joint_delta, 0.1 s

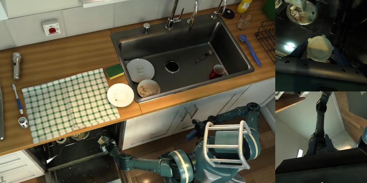R joints 65 47 -92 137 -13 15 7, 211 58 694, -28 96 5, -33 -5 -94, 27. L joints 47 52 -109 52 -45 -9 155, 490 518 239, 64 12 -76, 18 -98 -1, 89. Torso joints 18. Camera -150 671 2241, 43 -24 -87, -33 -94 9

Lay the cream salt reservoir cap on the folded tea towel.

R499501500500500500499500 L538538441572561463464494
